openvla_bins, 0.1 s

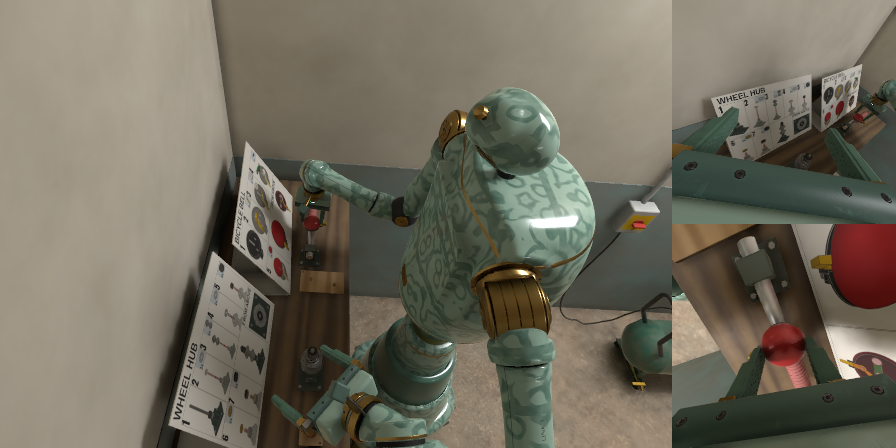R -80 -17 1427, -9 64 76, -99 -16 2, 52. L -56 266 744, -71 -20 68, 66 -55 52, 110. Base. Camera 1177, 8 -64 -76

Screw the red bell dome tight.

128 127 128 124 157 163 114 128 128 128 128 128 128 255 128 128 128
